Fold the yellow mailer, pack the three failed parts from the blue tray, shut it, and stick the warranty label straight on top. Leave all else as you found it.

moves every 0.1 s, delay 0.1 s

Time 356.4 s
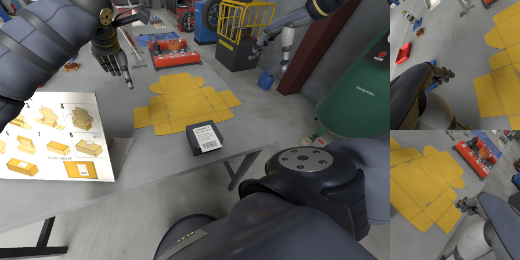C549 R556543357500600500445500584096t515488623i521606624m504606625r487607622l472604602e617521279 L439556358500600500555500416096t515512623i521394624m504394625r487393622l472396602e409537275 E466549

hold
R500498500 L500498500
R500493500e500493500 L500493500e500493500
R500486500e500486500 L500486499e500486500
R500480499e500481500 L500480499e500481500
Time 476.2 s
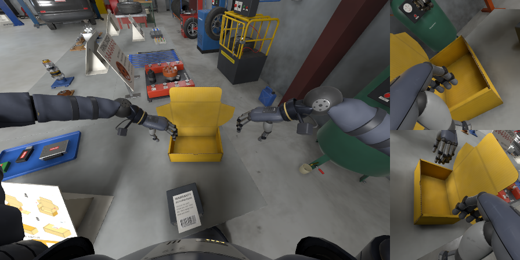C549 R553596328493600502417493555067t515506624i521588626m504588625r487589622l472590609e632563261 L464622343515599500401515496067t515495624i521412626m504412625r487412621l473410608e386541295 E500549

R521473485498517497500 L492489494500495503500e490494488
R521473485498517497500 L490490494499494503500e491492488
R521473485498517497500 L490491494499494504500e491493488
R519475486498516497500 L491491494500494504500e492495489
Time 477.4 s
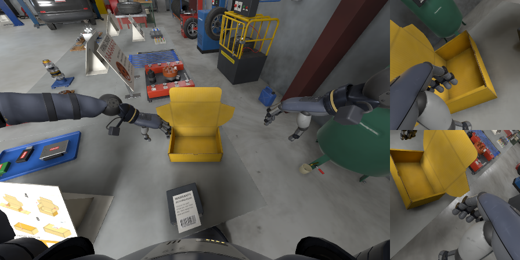C549 R567579318500600500443500582067t515506624i521588626m504588625r487589622l472590609e636553245 L458616339508600501402508483068t515495624i521412626m504412625r487412621l473410608e379537287 E500549

hold
hold
hold
R500498500 L500498500
R500494500e500493500 L500494500e500495500
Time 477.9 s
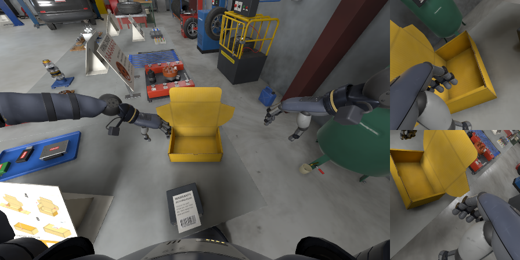C549 R567579318500600500443500582067t515506624i521588626m504588625r487589622l472590609e636553245 L458615339508600501402508483068t515495624i521412626m504412625r487412621l473410608e379537287 E500549

R500487500e500485500 L500487500e500488500
R500480500e500482501 L500481500e500482500
R500476499e500482503 L500475500e499479499
R499476499e500480502 L500475500e499478499
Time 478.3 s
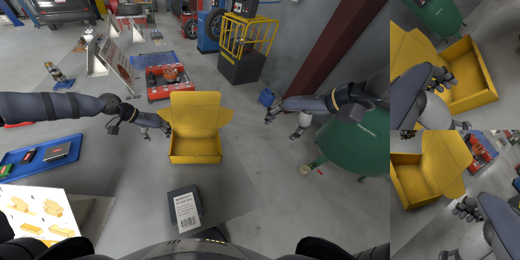C549 R567578318500600500443500582067t515506624i521588626m504588625r487589622l472590609e636554245 L458614339508600501402508483068t515495624i521412626m504412625r487412621l473410608e379538287 E500549

R500477500e500477500 L500477500e500478500
R500479500e500477500 L500480500e500479500
R500480500e500479500 L500480500e500479500
R500480500e500480500 L500480500e500479500
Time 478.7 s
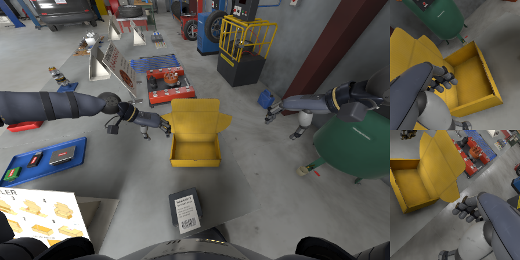C549 R567577318500600500443500582067t515506624i521588626m504588625r487589622l472590609e636554245 L458614339508600501402508483068t515495624i521412626m504412625r487412621l473410608e379538287 E500549

R500479500e500479500 L500479500e500479500
R500479500e500479500 L500480500e500479500
R500480500e500480500 L500480500e500480500
R500481500e500480500 L500481500e500481500
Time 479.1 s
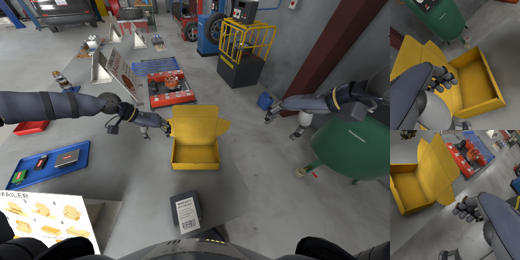C549 R567577318500600500443500582067t515506624i521588626m504588625r487589622l472590609e636554246 L458614339508600501402508483068t515495624i521412626m504412625r487412621l473410608e379537287 E500549

R500481500e500481500 L500480499e500481500
R500482500e500481500 L500482499e500481500
R500486499e500481498 L500486500e500483501
R500492500e500486498 L500493500e501489502
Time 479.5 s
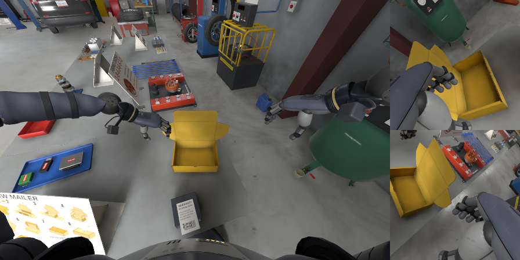C549 R567578318500600500443500582067t515506624i521588626m504588625r487589622l472590609e636554246 L458614339508600501402508483068t515495624i521412626m504412625r487411621l473410608e379537287 E500549

Le500497501
hold
hold
hold
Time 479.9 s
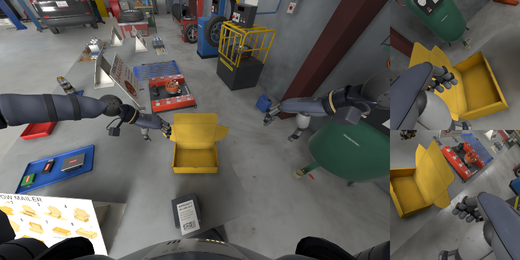C549 R567580318500600500443500582067t515506624i521588626m504588625r487589622l472590609e636553245 L458616339508600501402508483068t515495624i521412626m504412625r487412621l473410608e379538287 E500549

R500499499
L500498500
L501496502501499499500
L504492504502497496500e499499498
L506488507503496493500e498497496
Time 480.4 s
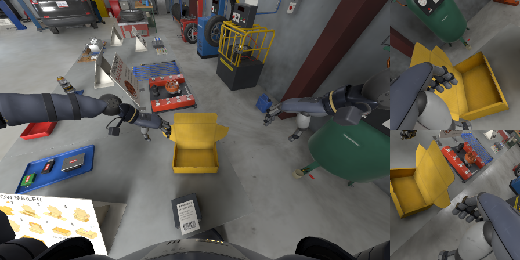C549 R567580318500600500443500582067t515506624i521588626m504588625r487589622l472590609e636553245 L458615339508600502402508483068t515495624i521412626m504412625r487412621l473410608e378537287 E500549

L507483510504494490500e497497495
L508477514506491488500e496495493
L507473518507488487500e495494491
L503469522507485486500e494496490
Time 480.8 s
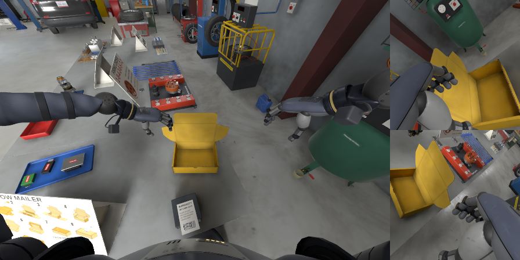C549 R567579318500600500443500582067t515506624i521588626m504588625r487589622l472590609e636553245 L462608344521597509406523475068t515495624i521412626m504412625r487411621l473410608e377536285 E500549

L498466525508483486500e493496488
L492465527508480487500e493495487
L485466529507477488500e492496486
L477468529506475489500
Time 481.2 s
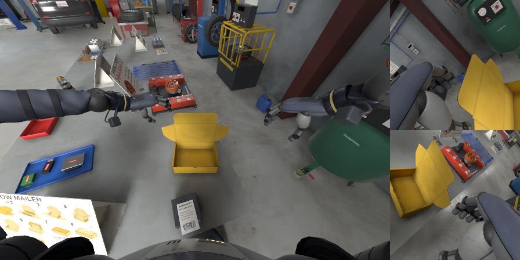C549 R567579318500600500443500582067t515506624i521588626m504588625r487589622l472590609e636553245 L462593355536589527422545456068t515495624i521412626m504412625r487411621l473410608e374533280 E500549

L470474526504473491500e492496484
L463479522502472494500e493496484
L458486516498472497500e492497483
L456494508494472498500e492500484
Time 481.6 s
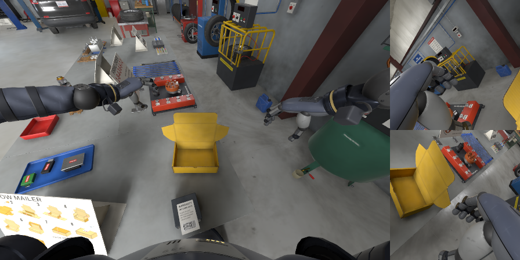C549 R567579318500600500443500582067t515506624i521588626m504588625r487589622l472590609e636553245 L450581368532582547452557434068t515495624i521412626m504412625r487411621l473410608e371531273 E500549

L456502500491473499500e493501485
L459507493488476501500e494500486
L463510486485479502500e495500487
L468511479483482502500e496499487
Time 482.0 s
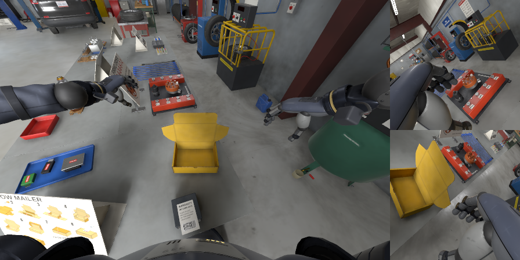C549 R567579318500600500443500582067t515506624i521588626m504588625r487589622l472590609e636553245 L430581369515588545483548414068t515495624i521412626m504412625r487411621l473410608e368532266 E500549

L474512475482484502500e496498488
L480510472482487502500e497498490
L486508472483490502500
L490507473485493502500
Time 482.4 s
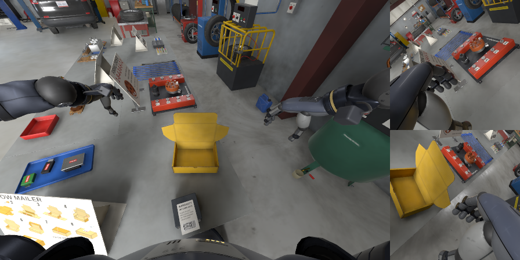C549 R567579318500600500443500582067t515506624i521588626m504588625r487589622l472590609e636553245 L417586358504597523505523403068t515495624i521412626m504412625r487411621l473410608e366532261 E500549

L493505476487495501500
L496503480489497501500
L498502486492498501500
L499501493
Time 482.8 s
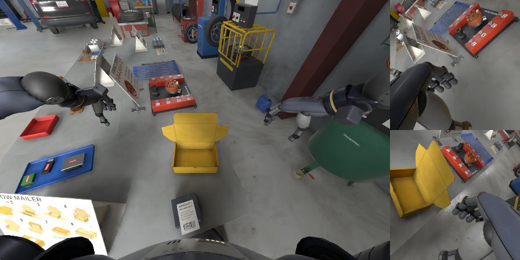C549 R567579318500600500443500582067t515506624i521588626m504588625r487589622l472590609e636553245 L414589346500600504512504401068t515495624i521412626m504412625r487411621l473410608e365532258 E500549

L500500498498500500500
hold
L500500500
hold
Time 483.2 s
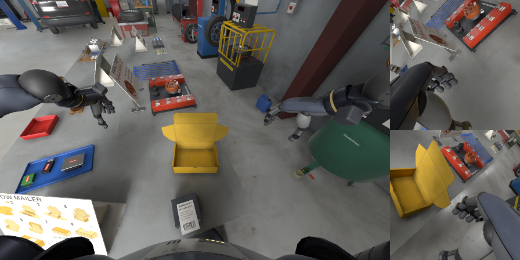C549 R567579318500600500443500582067t515506624i521588626m504588625r487589622l472590609e636553245 L413589344500600500513500401068t515495624i521412626m504412625r487411621l473410608e365532258 E500549

hold
hold
hold
L500500501
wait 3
